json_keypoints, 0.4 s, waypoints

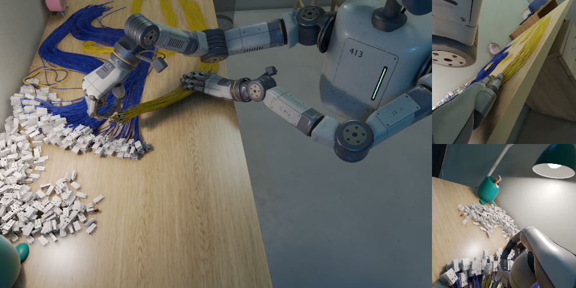R 605 -411 803, 19 -5 -98, 96 -20 19, 0, tips 17 37 107, 20 47 107, 6 45 63, -10 43 56, -22 42 51. L 275 -357 662, 3 -39 -92, -5 92 -39, 30, tips 55 -104 75, 27 -143 97, 5 -153 102, -18 -146 96, -40 -122 85. Camera 936 192 1418, -52 -42 -74, -63 78 0
{"right": {"points": [582.5, -404.7, 921.0, 595.2, -408.6, 801.3, 614.5, -412.5, 805.1], "thumb": [17.0, 36.9, 106.7], "index": [20.1, 46.7, 107.5], "middle": [6.5, 44.9, 62.8], "ring": [-10.0, 42.7, 55.7], "little": [-21.8, 41.7, 50.8]}, "left": {"points": [270.8, -310.7, 772.3, 273.6, -334.1, 652.1, 276.2, -379.8, 671.2], "thumb": [55.4, -103.7, 74.7], "index": [27.0, -143.3, 96.7], "middle": [4.8, -153.1, 102.0], "ring": [-17.9, -146.3, 96.1], "little": [-40.1, -122.3, 85.3]}}

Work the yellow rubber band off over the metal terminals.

{"right": {"points": [601.3, -396.4, 921.5, 619.5, -402.5, 802.7, 638.2, -407.7, 807.5], "thumb": [18.6, 44.1, 103.2], "index": [20.9, 41.4, 103.3], "middle": [6.5, 44.6, 62.9], "ring": [-10.1, 42.9, 55.4], "little": [-21.2, 40.8, 51.6]}, "left": {"points": [270.7, -312.1, 767.6, 273.2, -332.4, 646.7, 275.9, -379.2, 665.1], "thumb": [57.0, -102.1, 75.9], "index": [27.0, -143.9, 96.5], "middle": [3.9, -152.5, 103.0], "ring": [-17.1, -145.8, 96.6], "little": [-40.0, -121.7, 86.2]}}
